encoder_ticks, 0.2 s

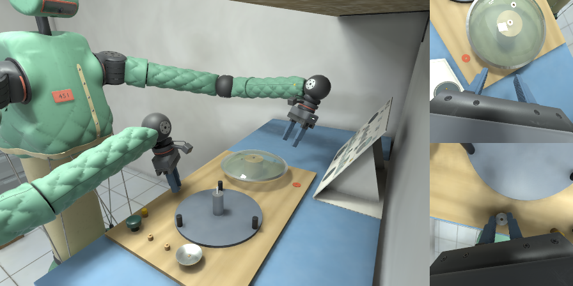R joints 64 33 -76 123 -120 95 60, 624 3 866, 19 8 -98, 41 -91 0, 25. L joints 72 44 -64 73 -82 106 -104, 885 358 950, -29 -31 -91, -73 69 0, 57. Torso joints 642. Base. Camera 1123 -537 1325, -49 78 -39, 85 53 -3
2773,2420,1189,3446,684,3133,2728,25,2869,2546,1325,2873,1112,3250,868,57,642,0,0,2048

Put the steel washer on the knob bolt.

2800,2415,1215,3455,726,3162,2734,0,2869,2546,1325,2873,1112,3250,868,57,642,0,0,2048
